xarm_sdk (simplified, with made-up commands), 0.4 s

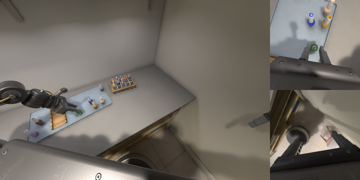R 364 -518 229, 0 0 -100, 0 -100 0, 110. L 371 464 80, 34 -28 -90, -64 -77 0, 30. Base. Head 10 48. Camera 128 14 613, 66 12 -74, 17 -98 0
right.set_servo_cartesian([364.2, -518.3, 228.8, 179.9, 0.0, -0.1])
right.set_gripper_position(850)
left.set_servo_cartesian([370.9, 464.4, 80.3, 179.9, -26.0, -39.9])
left.set_gripper_position(235)
base.move(0.0, 0.0, 0.0)
head.move(10.0, 47.8)

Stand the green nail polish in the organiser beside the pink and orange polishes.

right.set_servo_cartesian([364.3, -518.3, 228.7, 179.9, 0.0, -0.1])
left.set_servo_cartesian([371.2, 464.7, 71.6, 180.0, -26.1, -39.9])
base.move(0.1, 0.0, 0.0)
